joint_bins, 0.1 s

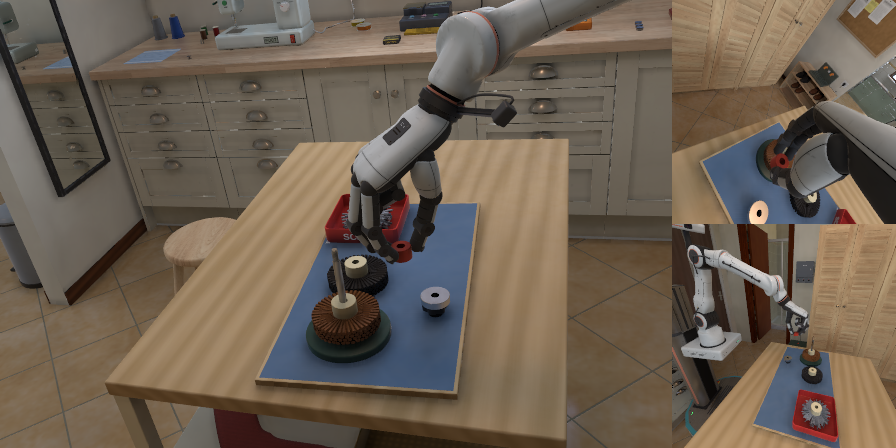R joints 10 9 103 18 45 -62, 656 -19 1054, 0 -1 -100, 93 37 -1, 21, tips 22 47 176, 33 88 178, 9 89 178, -14 60 80, -31 60 72. Torso joints 503. Camera 558 783 1558, 20 -85 -49, -98 -15 -14

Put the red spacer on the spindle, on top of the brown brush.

128 136 112 121 137 132 11 127 126 128 128 128 128 128 129 128 128 128 128 128 128 128 128
